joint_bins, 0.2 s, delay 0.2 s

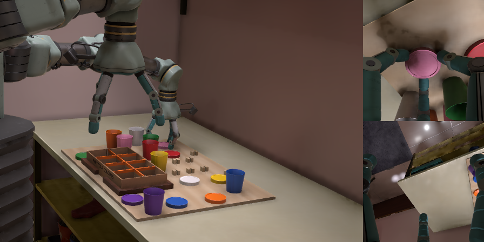R joints 112 4 -87 84 -109 120 131, 449 57 311, 0 0 -100, 0 100 0, 142, tips 0 -82 147, 71 41 147, -71 41 147. L joints 79 88 -119 32 -78 82 -115, 181 832 23, 0 0 -100, 88 -48 0, 49, tips 0 31 145, 29 -16 146, -30 -16 146. Torso joints 360. Base. Camera 1019 -914 598, -40 88 -25, 91 42 6

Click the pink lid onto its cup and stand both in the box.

128 128 128 128 128 128 128 255 128 128 128 128 128 128 128 128 128 143 135 138 136 98 139 132 62 128 128 128 128 128 128 128 128 128 128 128 128 128
